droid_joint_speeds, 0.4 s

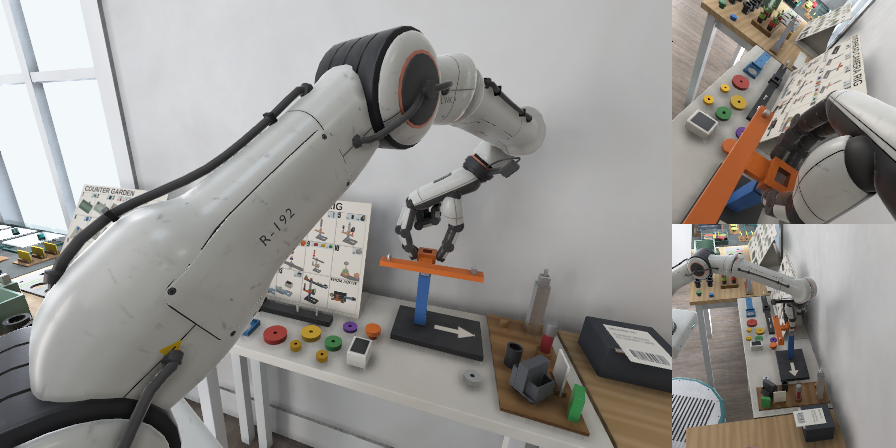R joints 7 47 54 -8 119 -158, 685 37 212, -1 0 -100, -34 94 0, 34, tips 22 38 176, 34 94 178, 9 94 178, -14 61 80, -31 60 72. Torso joints 472. Camera 74 -211 481, 72 62 -31, 65 -76 1

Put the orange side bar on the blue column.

[0.00, 0.01, 0.04, 0.03, -0.06, 0.01, 0.85, 0.000, 0.000, 0.000, 0.000, 0.000, 0.000, 0.000, 0.000, 0.000, 0.000, 0.000, 0.000, 0.000, 0.000, 0.000, 0.000]
